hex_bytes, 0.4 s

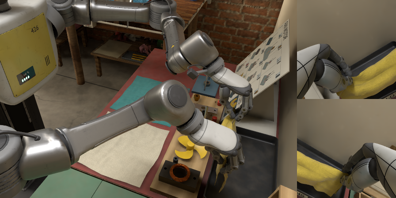R 191 534 417, 22 98 3, 91 -19 -38, 0, tips 18 45 133, 24 60 135, 6 62 136, -11 55 131. L 262 534 586, 14 98 -17, -90 19 38, 0, tips 18 -46 133, 24 -61 135, 7 -59 135, -11 -54 132. Base. Camera 677, 0 63 78, 100 -1 0

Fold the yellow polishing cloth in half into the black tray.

8037FA7F9800800800FFF80080080080080080080080080080080080080580E800800800800FFF8008008008008008008008008008008008007FC800800
